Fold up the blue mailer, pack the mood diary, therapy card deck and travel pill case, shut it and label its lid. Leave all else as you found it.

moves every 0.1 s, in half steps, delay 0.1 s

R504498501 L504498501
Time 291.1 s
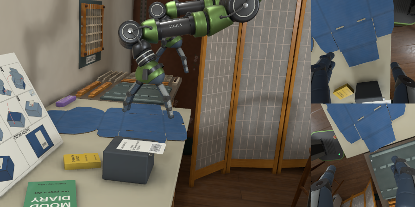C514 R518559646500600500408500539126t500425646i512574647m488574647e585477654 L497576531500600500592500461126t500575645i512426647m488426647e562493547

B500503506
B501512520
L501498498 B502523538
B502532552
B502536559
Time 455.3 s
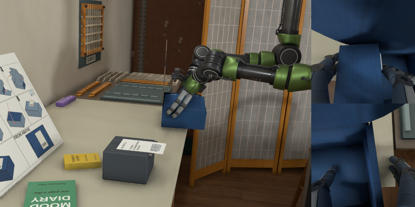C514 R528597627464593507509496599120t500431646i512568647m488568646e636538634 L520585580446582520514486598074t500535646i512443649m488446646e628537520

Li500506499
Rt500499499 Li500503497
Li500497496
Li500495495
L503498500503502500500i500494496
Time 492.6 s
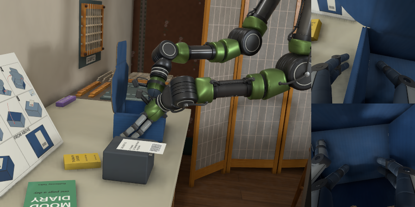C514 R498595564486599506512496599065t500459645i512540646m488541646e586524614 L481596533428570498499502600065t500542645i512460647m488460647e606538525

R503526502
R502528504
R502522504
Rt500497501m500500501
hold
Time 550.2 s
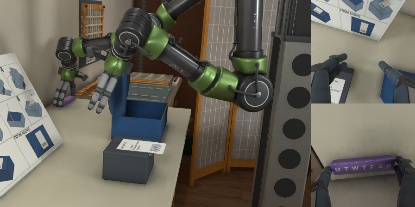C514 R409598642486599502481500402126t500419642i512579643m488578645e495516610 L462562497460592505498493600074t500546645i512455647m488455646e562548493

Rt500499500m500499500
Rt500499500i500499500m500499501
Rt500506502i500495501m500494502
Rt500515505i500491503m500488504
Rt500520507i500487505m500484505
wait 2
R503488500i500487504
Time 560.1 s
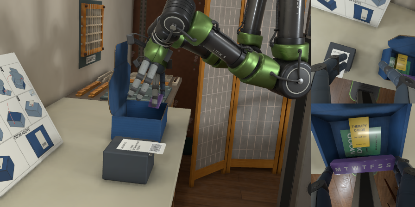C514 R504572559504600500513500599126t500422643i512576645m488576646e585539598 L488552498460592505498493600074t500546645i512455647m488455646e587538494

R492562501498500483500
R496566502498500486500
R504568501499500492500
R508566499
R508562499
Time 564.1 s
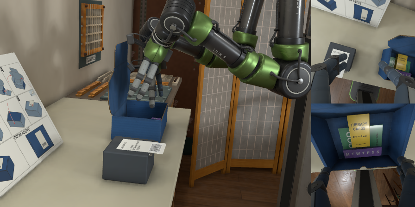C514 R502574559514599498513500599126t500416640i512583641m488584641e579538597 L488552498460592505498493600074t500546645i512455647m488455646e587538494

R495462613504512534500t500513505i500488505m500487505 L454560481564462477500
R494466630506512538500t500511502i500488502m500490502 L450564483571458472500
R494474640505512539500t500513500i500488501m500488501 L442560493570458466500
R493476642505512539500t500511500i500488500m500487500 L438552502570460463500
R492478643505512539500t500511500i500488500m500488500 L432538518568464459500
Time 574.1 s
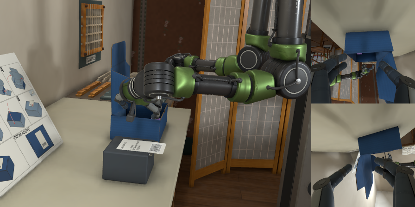C514 R491575618456530415587490451049t500467645i512534646m488534646e593539598 L491574522511563577403489523075t500546645i512455646m488454647e585539494

R467502594438550472500t500495501i500502501m500502501 L504534556
R486500589439546467500 L503528535
R528500565439542465500 L503526512
R568500536438540459500 L503526502
R596498504438534456500
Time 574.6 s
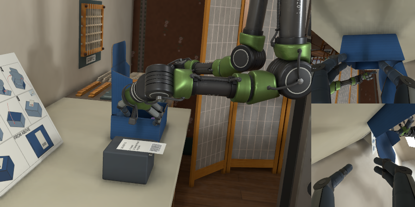C514 R490575636430505428557444440050t500466646i512533647m488533647e591539601 L492581530512567574403492523075t500546645i512454646m488454646e588538492

R598492483437530453500 Li500501501
R569476457436524452500 L501522498
R528462438435520449500 Lt500499501i500500502
R487448426435514447500
R461444424435510447500 Lt500498501
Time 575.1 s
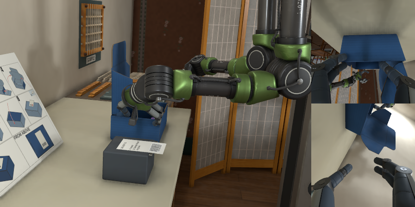C514 R502569628419501441522408468050t500466646i512533647m488533647e601538587 L492581530513566574403492524075t500547645i512455646m488455646e587538492

R444442426435504447500 L502522501i500500502
R438442426434500445500
R436442427434494445500
R437442428435488447500 Li500500502
R436442429435482447500
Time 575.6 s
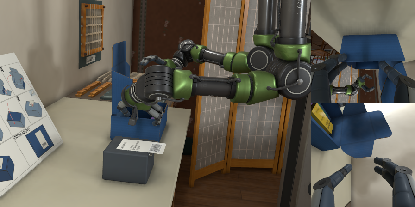C514 R490558613419504441485402514050t500466646i512533647m488533647e599539594 L492581530513566574403492524075t500547646i512455646m488455647e587538492

R434442428435478449500 Lt500498500
R434442428434474451500
R437444431439470455500
R454458451456476468500 Lm500501500
hold
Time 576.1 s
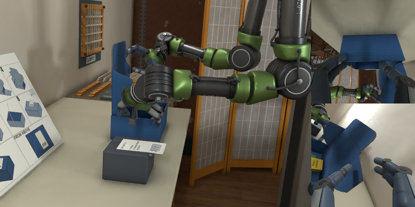C514 R478546599431500427451427547050t500466646i512533647m488533647e582538606 L492581530513566574403492524075t500546646i512454646m488454647e587538492

hold
Lt500499500
Li500501503
Lm500502500
Li500501503
R497500498 Li500501502
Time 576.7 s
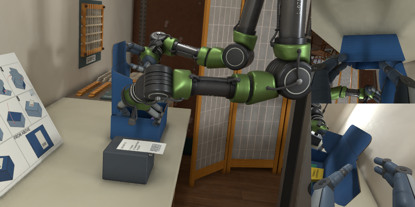C514 R477545598433498426448430549050t500466646i512533647m488533647e580538607 L492581530513566574403492524075t500547646i512454647m488455647e587538492

R495502496
Lm500502499
hold
hold
R496500479498496499500
R494500459498492496500
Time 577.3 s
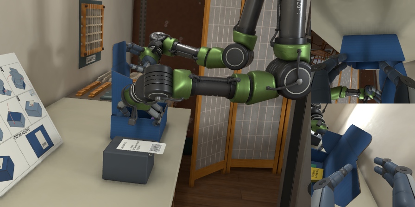C514 R476545597433498426448430548050t500466646i512533647m488533647e580538607 L492581530513566574403492524075t500547646i512455646m488455647e587538492

R492500443498488493500 Lt500498500
R490500441501486496500 Li500501502
R491496457513482513500
R490492477526478535500 Lm500502499
R495490491536478551500
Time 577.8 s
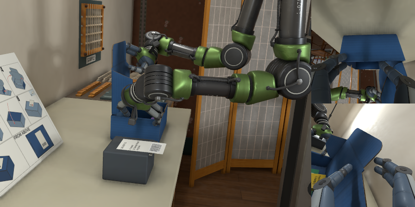C514 R475545588442499419446425539050t500466646i512533647m488533647e577538606 L492581530513566574403492524075t500547645i512454646m488455647e587538492

R499490494538484558500
R506490492539490561500 Li500502502
R513492490539496564500
R517494488538498565500
R517496488539500566500 Lt500498500
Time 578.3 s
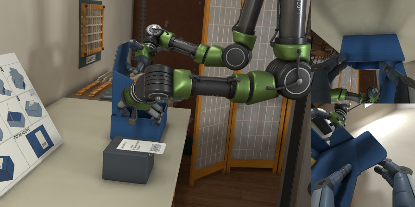C514 R477543586449500414482402511052t500464646i512535647m488533647e581538604 L492581530513566574403492524075t500547645i512454646m488455646e587538492

R517500488540502569500
R516502490541502571500 Lt500497500m500502500
R516504490541502571500i500497499
R516506490541502571500t500503499
R514510488540502572500
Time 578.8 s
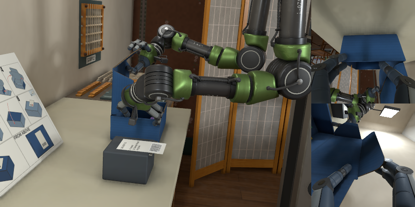C514 R480543584449500414529406483052t500465646i512534646m488533647e594539599 L492581530513566574403493523075t500546645i512455646m488455646e587538492

R514512488540502572500i500497500
R513516490538502571500
R512518491540502569500t500499501
R510520490538502568500
R507520491535500563500t500498501
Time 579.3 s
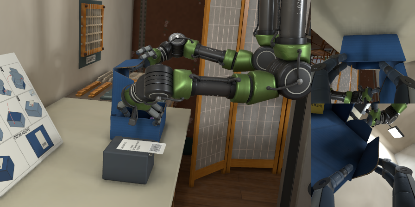C514 R483545582449500414565435461048t500468645i512532646m488533647e604538596 L492581530513566574403493523075t500546645i512455646m488455646e587538492

R505516494524500544500t500497501
R500510497512500520500
R494500501491500485500t500496501i500501500
R489492507475500457500 Lm500502500
R486486512464500436500t500495500 Lt500497501
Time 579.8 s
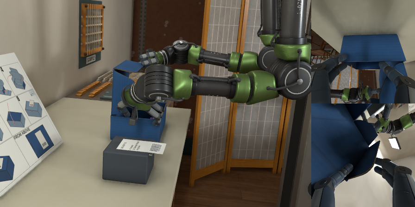C514 R484546582449499414574448457049t500467646i512532646m488533647e607538595 L492581530513566574403493523075t500546645i512455646m488455646e587538492

R485484519460500431500i500501500
R493488551465500437500t500496500
R503492586471500447500
R511494613476500453500t500499500
R515494616478500460500m500499500
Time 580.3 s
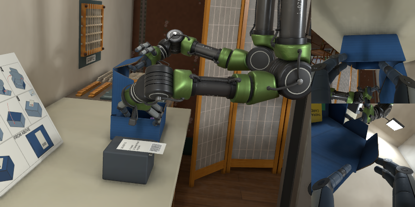C514 R484544591448499414547416472054t500463646i512535647m488533647e599539597 L492581530513566574403493523075t500546646i512455647m488455647e587538492

R512494585484500472500t500506499i500496499m500496499
Rt500510498i500494499m500493499 Lt500498500
R500498516t500502500i500500501m500501500
R498500503500498497500i500502501
hold
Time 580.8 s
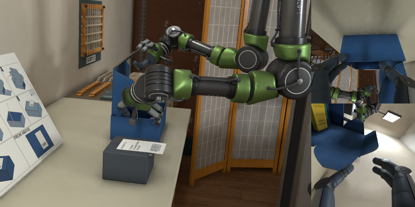C514 R486543604448500415533408480047t500468645i512532647m488531646e591539600 L492581530513566574403493523075t500546646i512455647m488455647e587538492

hold
hold
R507530533504490521500 Lt500498500
R513560568509480543500
R517582598514474560500
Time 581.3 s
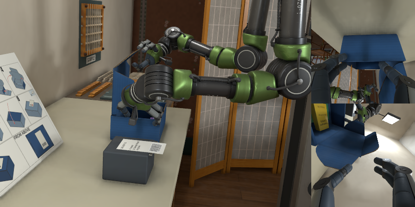C514 R487547608453497412542412480050t500466646i512533647m488533646e589539602 L492581530513566574403493523075t500546646i512455647m488455647e587538492

R514588602519472563500 Li500501502
R492586588523474564500
R463578560528474565500
R426554516529474566500
R399530474531476565500
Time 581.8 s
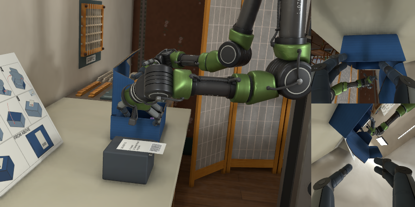C514 R484563624474495404581444481050t500466646i512533647m488533646e574536617 L492581530513566574403493523075t500546646i512455647m488455647e587538492

R382510443535478563500
R379506431536482561500 Lt500498500
R394526437539484561500
R415548443537486560500
R444546438528492542500
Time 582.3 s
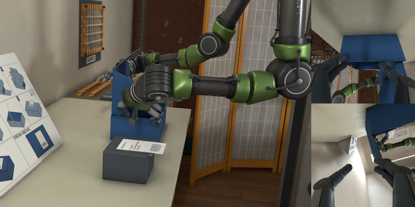C514 R462568613487511401598489486050t500466646i512533647m488533646e555528623 L492581530513566574403493523075t500546645i512455647m488455647e587538492

R473528433
R523512452507500508500 Lt500499500
R569504477
R598506485
R605510476500500500500 Lm500503500
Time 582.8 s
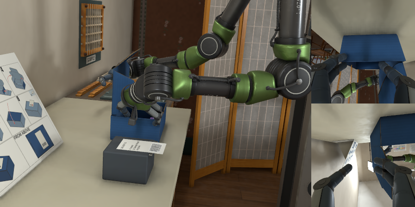C514 R465572605487517402599500487050t500466646i512533647m488533647e557531619 L492581530513566574403493523075t500546645i512454647m488454647e587538492

R588510459
R564506448m500503500
R534494438
R509486431m500504501
R486480428m500505501
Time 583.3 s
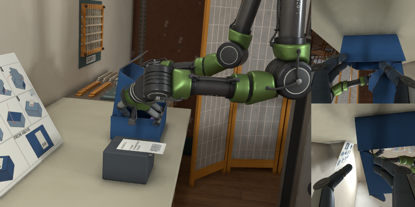C514 R479572596487517402599500487048t500466646i512533647m488530646e575537609 L492581530513566574403493524075t500546645i512455647m488455647e587538492

R470482431m500506501 Lm500503499
R460490438m500506501 Lt500500501i500502501
R454498446
R448502462 Lm500503500
R447502476 Lt500499500
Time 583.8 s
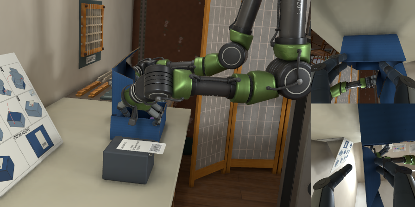C514 R472570583488517402599500488053t500466646i512534647m488537647e573537607 L492581530513566574403493523075t500547646i512455646m488455646e587538492

R460502489m500498500
R481502498m500497500 Li500501502
R523502510
R558502523i500497500 Lm500502500
R569504544i500497499m500498500 L504522501498502506500t500498500
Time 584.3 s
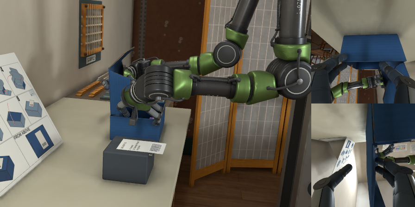C514 R471570583488517402599500487052t500466646i512535647m488535647e573537607 L492581530512566574403493522075t500547645i512455646m488455647e587538492

R561506565
R540508592m500498500 Li500500502
R524504608i500501500 Lm500501500
R520490604
R522476586
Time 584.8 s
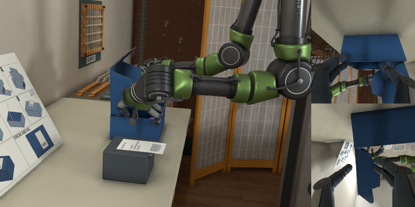C514 R480571601487517402599500487050t500466646i512533646m488533647e575537610 L492581530513567574403493523074t500547645i512456647m488456647e587538492

R519476553 Li500499502m500501500
Lm500501500
hold
hold
hold
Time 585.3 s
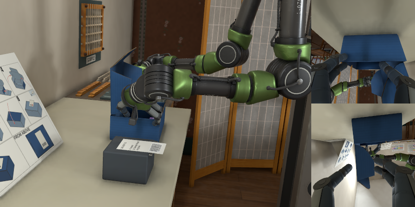C514 R483568608487517402599500487050t500466646i512533646m488533647e575537612 L492581530513567574403493523074t500547645i512455647m488455647e587538492

R498460499499500489500t500496500i500504501m500504500 Lt500497501i500499501m500500499
R497422498497500475500t500493500i500506501m500506500 Lm500500499
R492402491496500453500t500494500i500506500
R487408485493500434500 L504522501m500501500
R479422476491500421500
